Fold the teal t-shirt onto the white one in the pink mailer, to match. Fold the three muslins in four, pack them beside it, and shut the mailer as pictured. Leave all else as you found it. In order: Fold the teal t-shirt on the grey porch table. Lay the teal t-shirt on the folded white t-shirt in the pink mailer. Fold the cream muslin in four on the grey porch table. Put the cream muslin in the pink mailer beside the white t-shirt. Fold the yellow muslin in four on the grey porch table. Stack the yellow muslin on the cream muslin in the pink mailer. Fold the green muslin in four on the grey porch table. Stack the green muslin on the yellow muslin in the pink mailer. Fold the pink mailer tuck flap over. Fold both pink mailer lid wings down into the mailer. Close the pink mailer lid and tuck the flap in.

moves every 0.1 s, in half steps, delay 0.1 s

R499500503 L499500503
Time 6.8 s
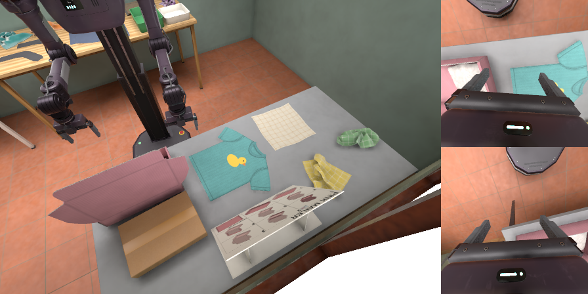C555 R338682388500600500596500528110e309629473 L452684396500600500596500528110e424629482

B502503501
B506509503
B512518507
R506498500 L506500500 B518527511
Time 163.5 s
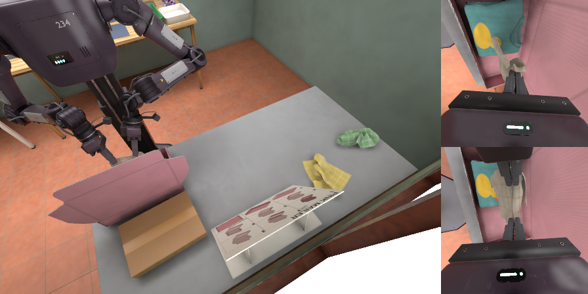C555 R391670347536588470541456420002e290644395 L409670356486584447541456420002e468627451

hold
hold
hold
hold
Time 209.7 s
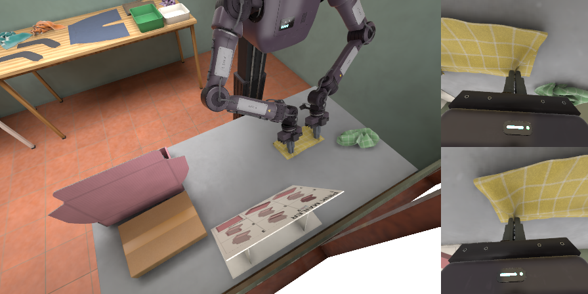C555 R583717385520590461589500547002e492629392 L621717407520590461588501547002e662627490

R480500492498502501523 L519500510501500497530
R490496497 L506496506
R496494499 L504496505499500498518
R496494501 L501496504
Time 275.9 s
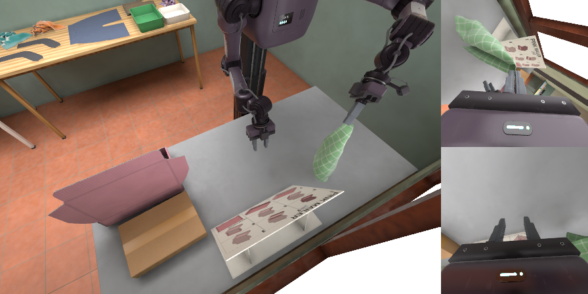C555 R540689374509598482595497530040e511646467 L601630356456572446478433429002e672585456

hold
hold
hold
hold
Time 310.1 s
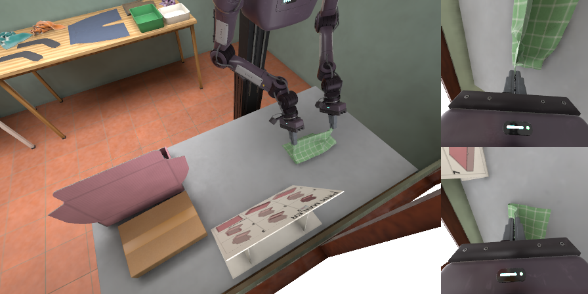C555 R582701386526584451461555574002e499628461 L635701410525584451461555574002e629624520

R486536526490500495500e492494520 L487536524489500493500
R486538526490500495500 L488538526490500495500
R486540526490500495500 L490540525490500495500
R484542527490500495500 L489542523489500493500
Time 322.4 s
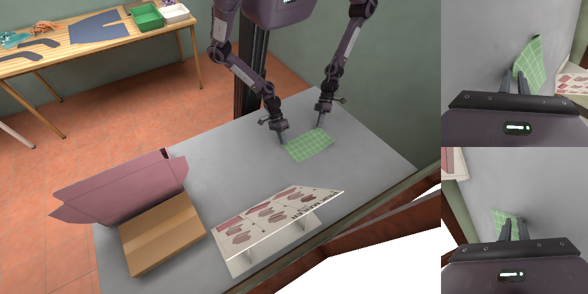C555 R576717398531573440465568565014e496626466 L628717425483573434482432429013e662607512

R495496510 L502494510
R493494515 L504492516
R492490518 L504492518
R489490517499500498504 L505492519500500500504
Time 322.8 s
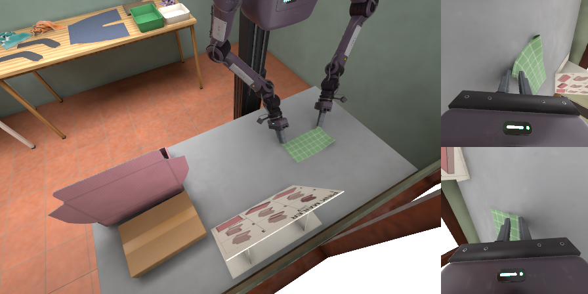C555 R575717400531574440465568565018e495626468 L628716427483573434482432429017e663606513

R490492514 L502490516
R493490511 L500490513
R498490505500502500500 L500490506500498500500
R501490502503504501504 L497490503501496502504
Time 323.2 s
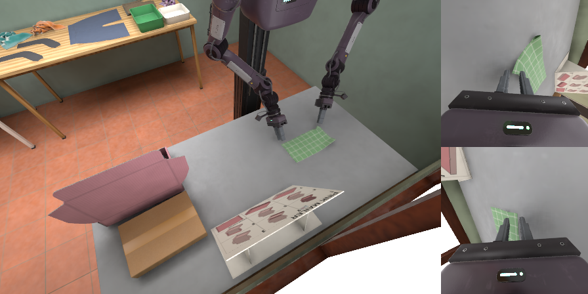C555 R574714403532573440466568565022e492624470 L629714430483573434482432429021e665604516

R504488499506506500500 L496490501501494504500
R503488497508508497500 L496488501504490505500
R506486494509510497500 L496488501504486505500
R508486493512512498503 L494488500505482507503e503496501
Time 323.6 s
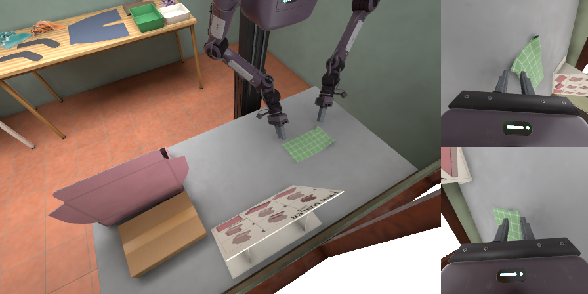C555 R574712403530575441469566569026e493624471 L629712430484574435487433427025e665602517

R512484491516516498500 L494488500506478511500
R512486491518518498500 L495486498506476511500
R513484489518520498500 L494488500509474512500
R514484491518520498503 L493486498509470512503
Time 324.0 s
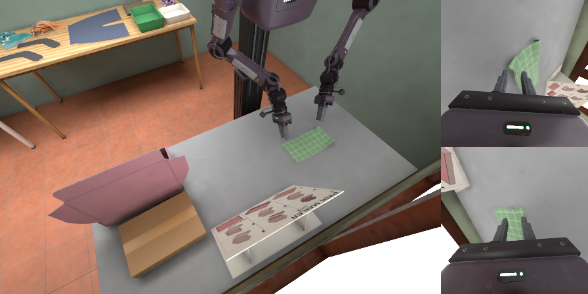C555 R577709401524581447479558579029e497625472 L628709430489576436504436423028e665602518

R516484490519522495500 L493486498507468512500
R517484488521524494500 L490488497507470514500
R517484488522524496500 L490488495507468514500
R519486487520524497504 L490488497507466514504
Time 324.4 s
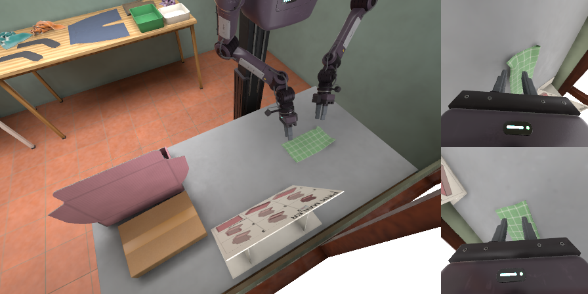C555 R580705399519588457495545589032e506625473 L627707430496579439528442424031e664603520

R517488489520524497500e535510472 L490488497507468514500
R517488489518522498500e520512463 L491490499507470514500
R510492492512514498500e502510465 L491494499505482509500
Re485506471
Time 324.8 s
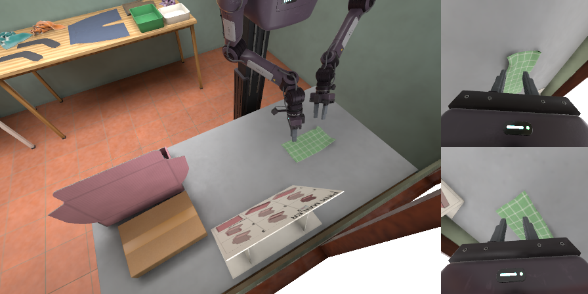C555 R585702396514594468512531594036e513627467 L625704429501582443553451431035e662604521

R498498501500502500500e480506475 L498498501500498500500
R504496499506508500500e501504480 L496496499501488504500
R512492493514518497503 L491494499504476511503
R520490491516522496500 L490494497505472513500
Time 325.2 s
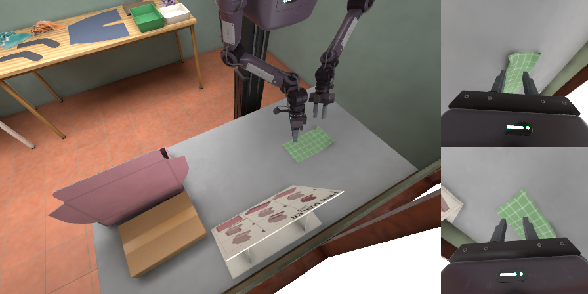C555 R586702395513595471517527595036e512629462 L624704429503583444558453434035e661605521

R520492491514522497504e533502479 L492494495504472511504
R516494492513520500500e521502471 L490494495502474512500
R516496492510518498500e517502470 L488496496502476510500
R516498492508518499500e516500473 L486500497502476510500
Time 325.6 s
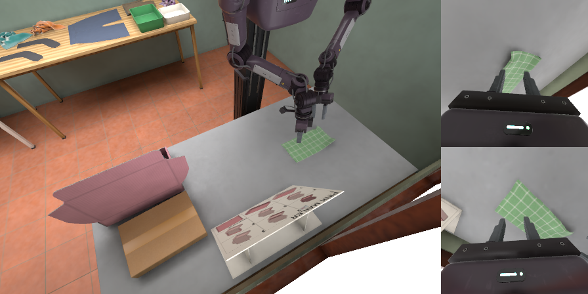C555 R590700393510597480533516593040e519629457 L623702428506585448576462447039e659608521

R515500495508518499500e515500476 L487500494500478511500
R509500497504512499500e501502480 L492500496498486505500
Re488504485
Re484502487 L497500503500498500503
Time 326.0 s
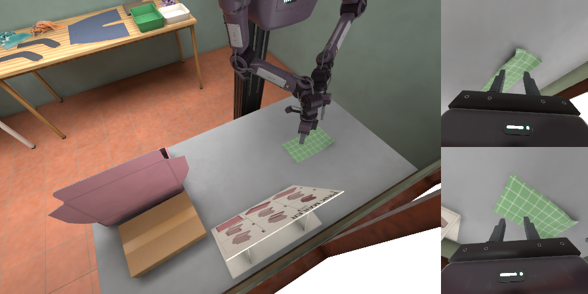C555 R594700392508598484545511589040e521629452 L620703426508586449585467459039e655610521

R506500500502508499500 L492500496499490504500
R516504498504514501500 L488502491499480509500
R514504497504512501500e512500485 L491502493500484506500
Re487502481
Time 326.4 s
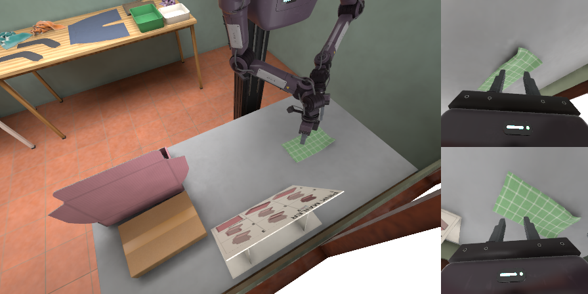C555 R596701391507599485550510586040e522629449 L619703425509586449589470466039e653612521

Re477502483
Re479502484 L496498501498498501500
R506502500502506499500e497500486 L492500495498490505500
R518506498506516498500e521498488 L484504487499478509500
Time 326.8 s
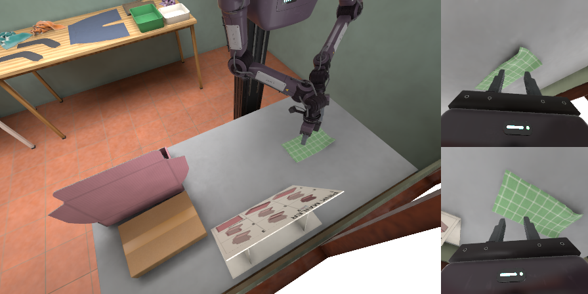C555 R596701391507599485552509585040e519629445 L619703425510586450591471469042e652613521

R525508497506522500500e536494493 L482506481498470511500
R526508497506522500500e540492494 L481506482498468511500
R516506498504516499500e522494490 L485504488498478507500
Re495500487
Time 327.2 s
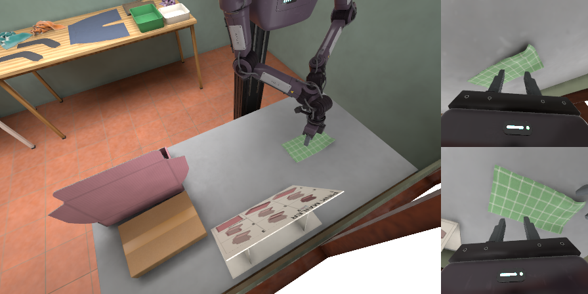C555 R601703390505599489563506577040e525628443 L615704421513586451597479489042e646618519

Re484502485
Re486502484 L498498501500500500503
R508502499502506499500 L494502494499490504500
R518508498504516499500e523494487 L486506484497476510500
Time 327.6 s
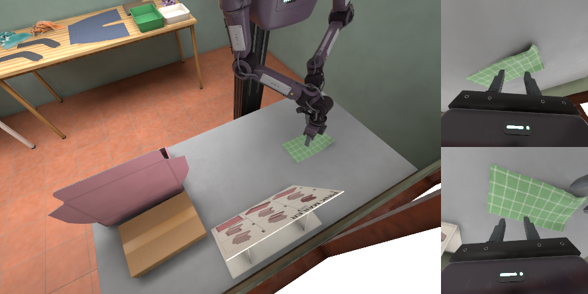C555 R602703390505599489566505575040e523628440 L615704421514586451598480493042e644618519

R517508500504514499500e519494487 L486506486496478508500
R506502500e504498488
R498500501500502500500e496500489 L496498501
R504502501500506500500e505498490 L492500496499492503500
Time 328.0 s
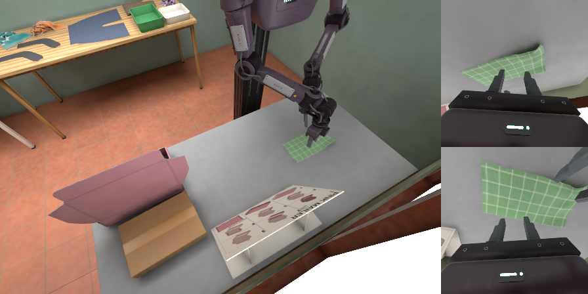C555 R605705390504599491572503570040e526627437 L613706418516586452599484506042e640621517

R517508500504514499500e524494489 L486506486498480507500
R516508498504514499500e523494487 L486506484498480507500
Re505496483 L493500492499490504500
Re494498483
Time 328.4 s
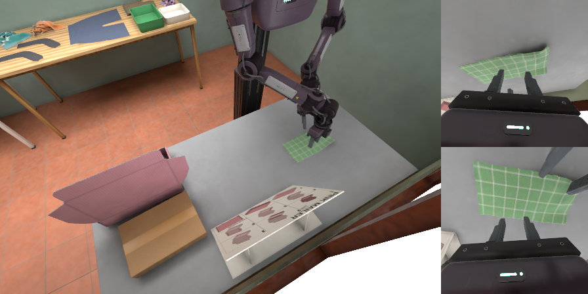C555 R608706389504600492577502564040e529626435 L611707415518586452598488516045e635624515

R499498503500500500500e493498481
R505500502502504499500e505498483 L495502498498494501500
R513508500503512501500 L489506487498484505500
R515510499503512501500 L486506484498480507500
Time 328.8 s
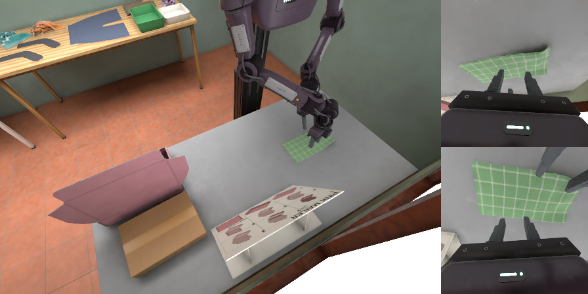C555 R608706389503600492578502562040e528626431 L610707415519586453598489519045e634624515

R508502499502506499500e510492486 L491502493
Re497496480
Re496496478
R503502501500502500500 L497500499498496501503
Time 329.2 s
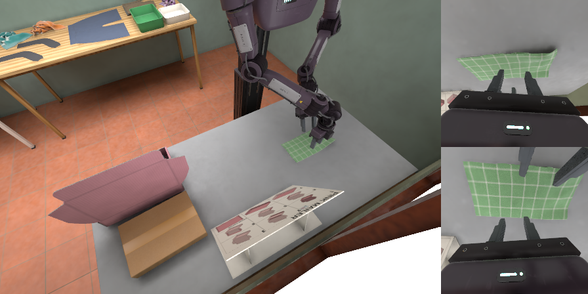C555 R610707389503600493582502558040e531624428 L609707413520586454596493528045e631626513

R510506498502510499500 L490504491498486505500
R513508502502512499500e520490491 L487506488498484507500
R507504502502506499500e512490485 L491502493499490503500
Re503492484
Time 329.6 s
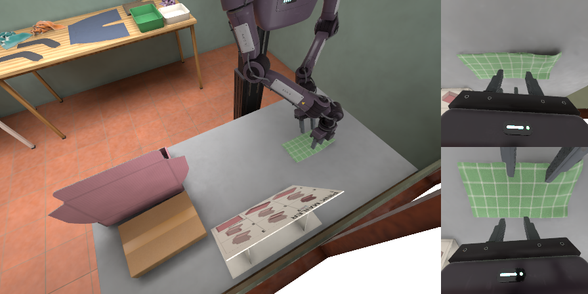C555 R612709389502600494585501553040e534623425 L607708411521587454594496535048e627627511

R501500502500502500500 L497500499501498502500
R507504502500506500500 L494502494499492504500
R511506500502510499500 L490504489498486505500
R510506498502510499500e517488489 L490504489497486503500
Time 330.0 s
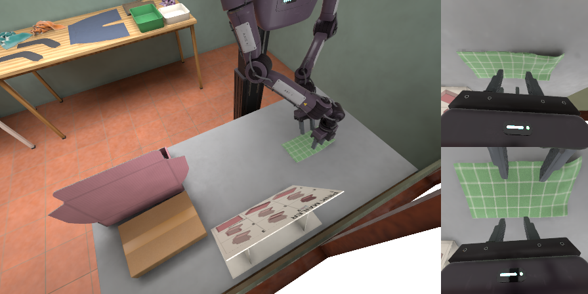C555 R613709389502600495586501551040e535621423 L606709410521587455592498539048e626627510

R506504500502506499500e515490488 L494504494499490503500
R503500501
L498500501
hold
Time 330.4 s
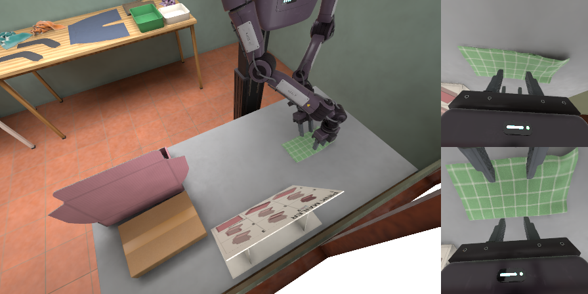C555 R615711388502600496589500546040e538620422 L605710408523587456589500546048e622628508

R498500501
L498498501
R500498500
Le508504499
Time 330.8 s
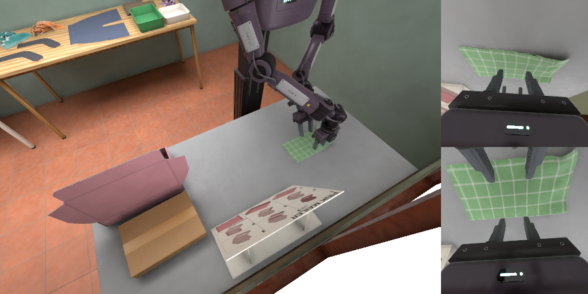C555 R615711389502600496589500547040e538620422 L605710408523587456589500546048e622628508

Re492518503 L499498503e511512500
R496498501e489528504 Le510520503
Re489534504 Le508526504
Re489538506 Le510530503
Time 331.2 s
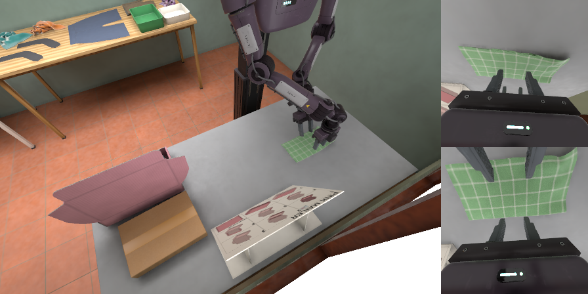C555 R615710388502600496589500546040e537623422 L605709408523587456589500546048e624631508

R501498502e492542507 Le511534502
Re492544507 L500498500e513536502
Re494544506 Le513538500
Re496542508 Le512536498
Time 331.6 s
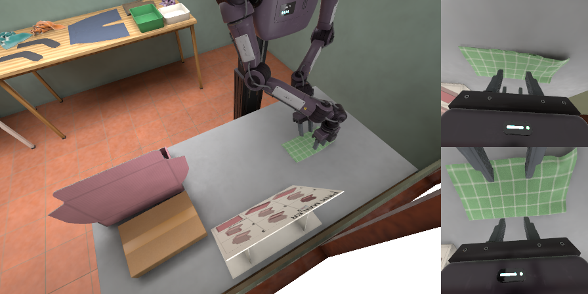C555 R615710389502600496589500546040e535632424 L605709408523587456589500546048e627638509

Re497540510 Le511532496
R499500503e499534509 Le511528496
Re500528506 Le509524495
R500500500 L498502501
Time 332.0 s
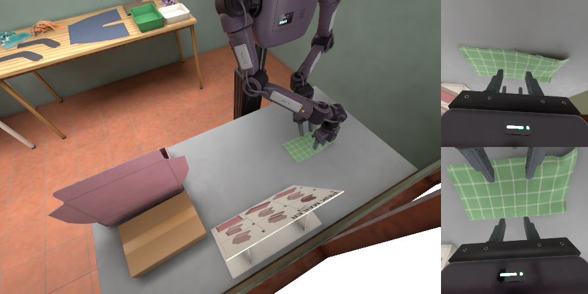C555 R615710389502600496589500547040e534641426 L605709408523587456589500546048e629645509

Re501510502 Le503510497
hold
hold
hold
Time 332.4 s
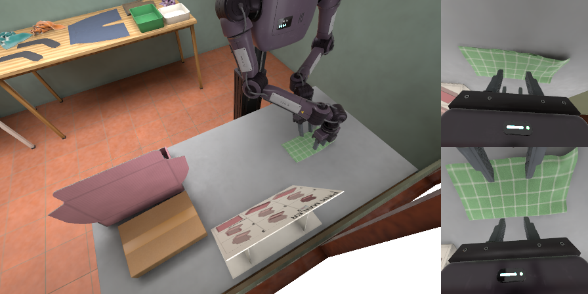C555 R615710388502600496589500546040e534644427 L605710408523587456589500546048e630648508

hold
R498506501 L499504503
R498514501 L499510503
R498518501 L499514503
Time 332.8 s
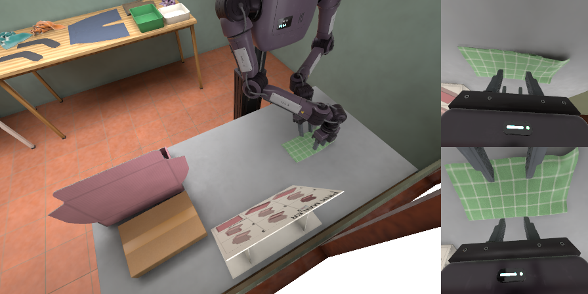C555 R615711388502600496588500547040e534644427 L605710408523587456589500546048e630648508

R496520501 L497516503
R499524503 L497518503
R499524503 L497518503
R498522501497502499500 L496516501
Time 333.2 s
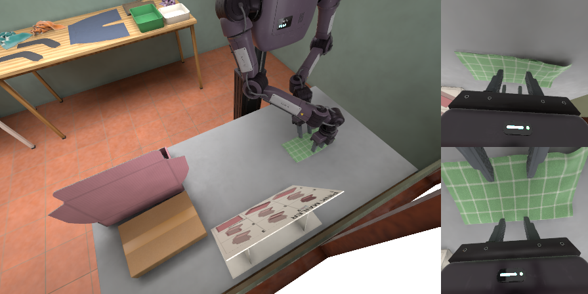C555 R615716389502600496588500547040e534644425 L605714409523587456589500546048e629648509

R498520501 L498514501
R498516501 L499512503499498498500
R498510501 L499508503
R499506503
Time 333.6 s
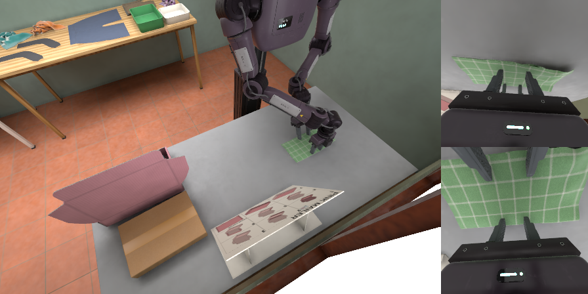C555 R615720388503600495589500546040e534643424 L604717409524587456588499547048e627648509

hold
L500500500
hold
R496504501500500500494
R497504503
